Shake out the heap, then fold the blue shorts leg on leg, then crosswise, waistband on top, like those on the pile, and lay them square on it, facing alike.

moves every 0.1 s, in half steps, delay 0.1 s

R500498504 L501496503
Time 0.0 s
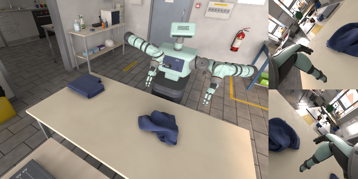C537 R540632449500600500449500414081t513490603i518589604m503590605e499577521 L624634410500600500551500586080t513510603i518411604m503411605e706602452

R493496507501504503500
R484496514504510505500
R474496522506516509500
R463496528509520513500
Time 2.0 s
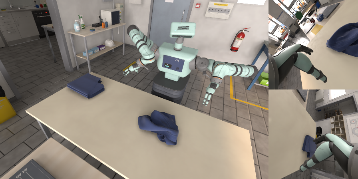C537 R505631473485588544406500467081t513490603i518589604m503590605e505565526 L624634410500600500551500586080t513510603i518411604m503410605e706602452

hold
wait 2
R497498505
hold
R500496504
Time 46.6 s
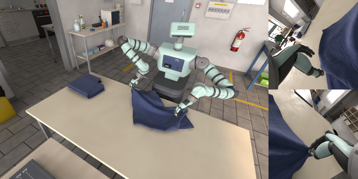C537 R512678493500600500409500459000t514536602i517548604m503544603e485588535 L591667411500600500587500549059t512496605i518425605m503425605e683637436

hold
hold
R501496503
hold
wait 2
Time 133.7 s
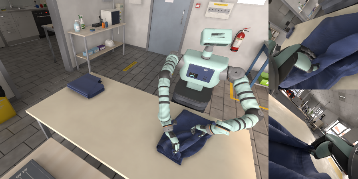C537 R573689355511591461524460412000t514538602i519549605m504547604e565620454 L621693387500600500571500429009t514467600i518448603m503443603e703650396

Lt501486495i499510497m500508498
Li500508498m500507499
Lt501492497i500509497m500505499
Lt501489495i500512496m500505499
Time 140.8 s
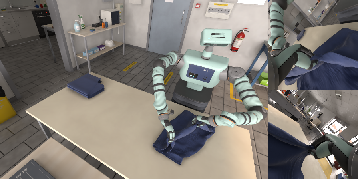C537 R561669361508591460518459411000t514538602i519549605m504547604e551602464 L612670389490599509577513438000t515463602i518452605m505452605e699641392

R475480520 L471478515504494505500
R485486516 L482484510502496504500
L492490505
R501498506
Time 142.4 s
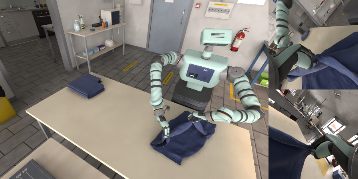C537 R556666364508591460518459411000t514538602i519549605m504547604e550599465 L606666391486599510579517441000t515463602i518452605m505452605e697642392

R524510489500504504500 L525512483506496509500
R532516483498504506500 L531518477507496512500
R534518484497504505500 L531522477509496513500
R531518484497506505500 L530522479510496514500
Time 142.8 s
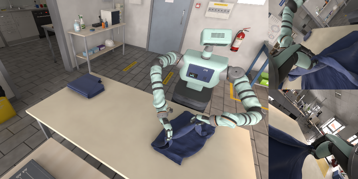C537 R562669360504591459517459410000t514538602i519549605m504547604e548611465 L611670387479596515579526444000t515463602i518452605m505452605e703647395

R525518483497508505500 L527522480510494514500
R530520483497506505500 L529524481509496515500
R531524484496506507500m500489495 L529528481509496515500
R530526483496506507500 L524528482510496514500
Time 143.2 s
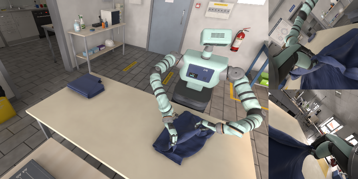C537 R568674355498591458514459410000t514538602i519549605m504547604e551623463 L617675382467592522577539449000t515463602i518452605m505452605e709653398

R528526482497506508500 L520528484510496514500
R525528483497506508500t504529482 L519530486509498515500
R526528486496506509500 L519530486507498514500
R525530487496506509500 L518528487507498514500
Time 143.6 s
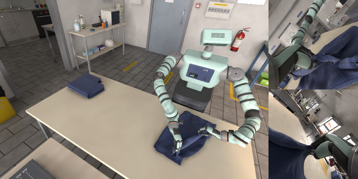C537 R573681351491590456513458410000t514538602i519549605m505547605e559631459 L622682378456586528573552455000t515463602i518452605m505452605e710659402

R523530486497506508500i497474486 L515530491507498514500
R520530487497506508500 L513530491509498513500
R515524491497506508500t504529481m499489494 L509524494508498510500e477520514
R511516498497504505500 L505514496505498508500e478518512
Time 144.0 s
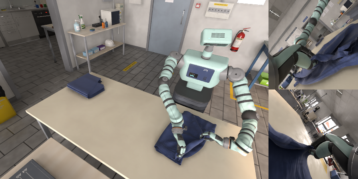C537 R578689347483588456511457410000t514538602i518549605m505547605e569637456 L625689375447578533567562460000t515463602i518452605m505452605e707664405

R506508502 L503506499
hold
hold
hold
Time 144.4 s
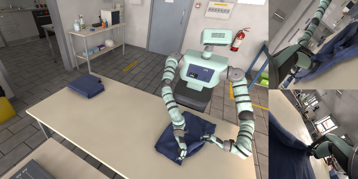C537 R579691346481587455511456411000t514538602i518549605m502545604e571639456 L625691375445577533566564461000t515463602i518452605m505452605e706665406

hold
hold
R498494506
hold
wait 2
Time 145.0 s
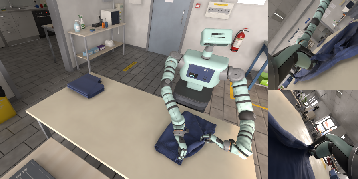C537 R579690346481587455511456411000t514538602i518549605m502545604e571639456 L625691374445577533566564461000t515463602i518452605m505452605e706665406

R500496504 Lt503474485i499522489m499510495
Lt500491495i499509495m498500498
Lt498512502i500492500m498490500
Lt499520502i501486500m499486500
Lt499524503i501484501m500486501
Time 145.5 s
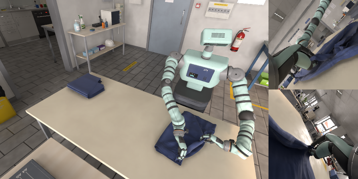C537 R578690346481587455511456411000t514538602i518549605m502545604e571639456 L625691374445577533566564461012t513470603i517446605m503444605e706665406

Lt499515501i501490500m500493500
Lt500506500i500497500m500498500
hold
Lt500499500i500501500
hold
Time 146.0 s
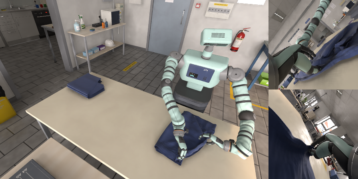C537 R578690346481587455511456411000t514538602i518549605m502545604e571639456 L625691374445577533566564461034t513484604i518437605m503438605e707665406

hold
L504496500496500495500t500500501
L509496497493500488500t500502500i500499500m500499500
L515496495489500481500
L519496493485500476500t500502500i500498500m500498500
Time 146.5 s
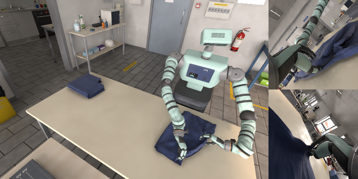C537 R578690346481587455511456411000t514538602i518549605m502545604e571639456 L627691373452583529571556458035t513484604i518437605m503437605e709663405

L520494491481500474500
L517492492482500472500t500502500i500498500m500497500
L516490498484500473500t500502500
L515482503484500473500t500503500i500498500m500498500
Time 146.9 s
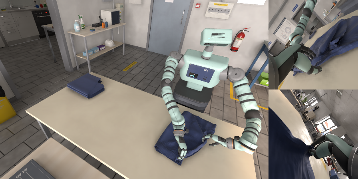C537 R578690346481587455511456411000t514538602i518549605m502545604e571639456 L632691371470594518581534452039t513486604i518435605m503434605e713658402

L516466512486498477500t500502500
L519452522489496481500t500502500i500497500m500498500
L522454533490496482500
L522462540492494483500t500502500m500498500
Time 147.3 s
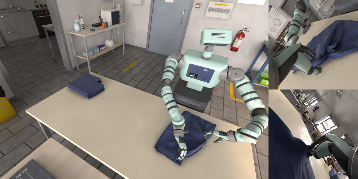C537 R578690346481587455511456411000t514538602i518549605m502545604e571639456 L637683375486599507586516452043t512489604i518432605m503432605e720651400

L518474550493490486500i500499500
L513484558493488486500t500502500i500498500m500498500
L509490560496488488500
L505492558497488491500
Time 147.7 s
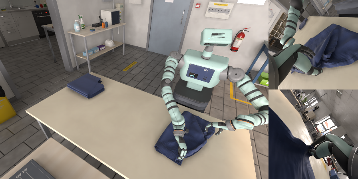C537 R578690346481587455511456411000t514538602i518549605m502545604e571639456 L640680386496600501591504459047t512490604i518431605m503431605e729646401

L502494549499490494500
L501496536499494497500
L500498519
hold
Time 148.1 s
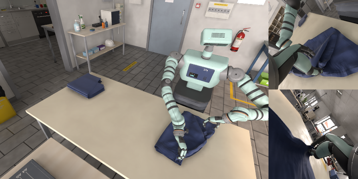C537 R578690346481587455511456411000t514538602i518549605m502545604e571639456 L641679393499600499593500464048t512491604i518430605m503430605e731645402

hold
hold
L500496504500506500500i500501500
L500496504500514500500t500499500
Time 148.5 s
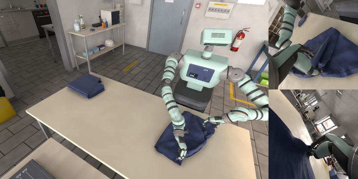C537 R579690346481587455511456411000t514538602i518549605m502545604e571639456 L641679394499600500593500462048t512491604i518430605m503430605e731645402

L498498503501522498500t501495500i500503500m500501500
L498502503501528498500t500498500m500502500
L498504503500530500500t500496500i500503500
L498506506500532500500t500491499i499506500m500504500
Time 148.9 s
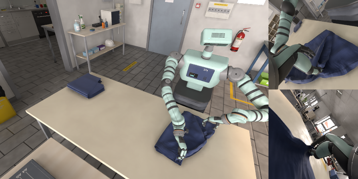C537 R578690346481587455511456411000t514538602i518549605m502545604e571639456 L641680394500600501583501445043t513488604i518433605m503432605e727645400

L498510506500532500500t500499500i500501500m500500501
L498514506500530500500m500502500
L498520506498530499500
L498526506498530499500i500499500
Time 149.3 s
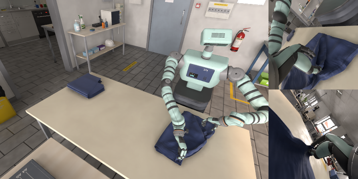C537 R578690346481587455511456411000t514538602i518549605m502545604e571639456 L640684395500600500567500426039t513486604i518434605m503434605e722647399

L497534505500522500500
L497540505500514500500t500501500
L500532504500510500500
L500522504
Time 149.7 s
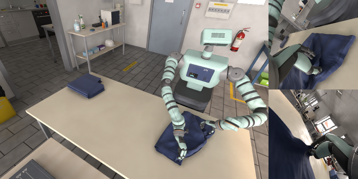C537 R578690346481587455511456411000t514538602i518549605m502545604e571639456 L640693395500600501557501418040t512487604i518434605m503434605e718651400

L500510504498502499500
hold
hold
hold
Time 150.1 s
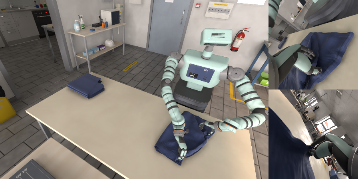C537 R578690346481587455511456411000t514538602i518549605m502545604e571639456 L640694395500600501556500417040t512487604i518434605m503434605e718652400

Lt500499500
Lt501487498i500508499m500504499
Lt502476494i499515497m500508498
Lt503469490i499521495m500511497
Lt503471488i499520494m500512497
Lt502484494i500512496m500509498
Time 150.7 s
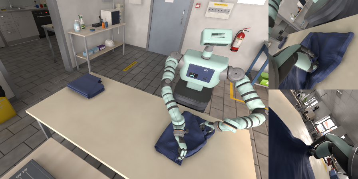C537 R578690346481587455511456411000t514538602i518549605m502545604e571639456 L640694395500600501556500417001t514461598i517451602m503445602e718652400

Li500511497m500507499
Lt501493498i500510498m500504501
Lt501488495i500514496m500505500
Lt501488495m501505499
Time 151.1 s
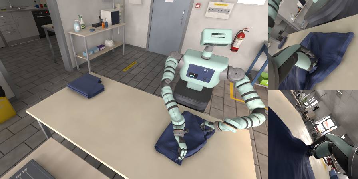C537 R578690346481587455511456411000t514538602i518549605m502545604e571639456 L640694395500600501556500417000t515461599i517451604m503450603e718652400

Lt502481490i499518492m501508498
Lt501482491
Lt502478487i497521490m500509497
Lt501476485i495522489m500509496
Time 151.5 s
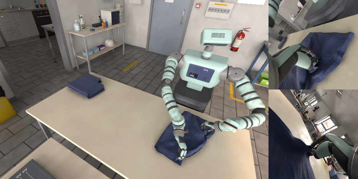C537 R578690346481587455511456411000t514538602i518549605m502545604e571639456 L640694395500600501556500417000t517460600i521451605m504453603e718652400

Li495523488m500510495
Lt501475484i496524488
Li497525487m500508496
hold
Lt502475484
